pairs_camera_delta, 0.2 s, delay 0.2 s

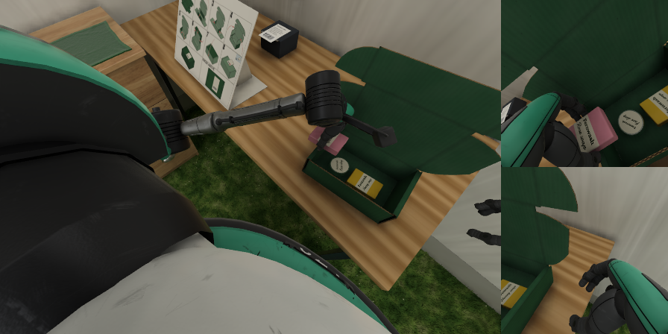R 459 108 375, -31 11 94, 66 -69 30, 45, tips 15 17 124, 24 77 125, 6 77 125, -10 40 66, -21 39 60. L 199 -76 486, 5 45 89, -66 68 -31, 50, tips 15 -12 124, 24 -78 125, 7 -77 125, -10 -42 56, -22 -42 51. Base. Head 35 59. Camera 1309, -5 -45 -89

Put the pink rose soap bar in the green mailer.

R: position x=+0 y=+0 z=+0 grip=-1 thumb thumb_x=+0 thumb_y=+1 thumb_z=+0 index index_x=+0 index_y=+1 index_z=+0 middle middle_x=+0 middle_y=+0 middle_z=+0 ring ring_x=+0 ring_y=+0 ring_z=+0 little little_x=+0 little_y=+0 little_z=+0 | L: position x=+78 y=+56 z=-23 rotation rx=+0.0 ry=+0.2 rz=+0.2 grip=-14 thumb thumb_x=+1 thumb_y=-14 thumb_z=-1 index index_x=-1 index_y=+7 index_z=-1 middle middle_x=+0 middle_y=+8 middle_z=-2 ring ring_x=+0 ring_y=+0 ring_z=+0 little little_x=+1 little_y=+1 little_z=+1 | base forward=+0 left=+0 turn_left=+0.0 | head pan=-0.1 tilt=-0.1
